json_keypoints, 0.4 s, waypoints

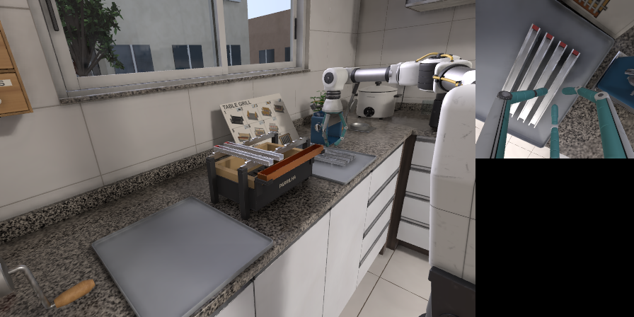R 616 -515 56, 0 1 -100, 14 -99 -1, 36, tips 0 -24 199, 21 12 199, -21 12 199. Base. Camera -21 456 421, 77 -54 -35, -59 -80 -7
{"arm": {"points": [616.6, -516.1, 175.7, 612.3, -487.6, 55.8, 620.2, -543.3, 55.5], "thumb": [0.0, -24.1, 199.2], "index": [21.3, 12.5, 199.3], "middle": [-21.4, 12.3, 199.2]}, "base": [0.0, 0.0, 0.000]}

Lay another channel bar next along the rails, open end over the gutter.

{"arm": {"points": [617.3, -517.9, 147.3, 613.4, -490.3, 27.3, 621.2, -545.5, 27.3], "thumb": [0.0, -24.5, 199.2], "index": [20.9, 12.3, 199.4], "middle": [-21.6, 12.4, 199.1]}, "base": [0.0, -0.2, 0.000]}
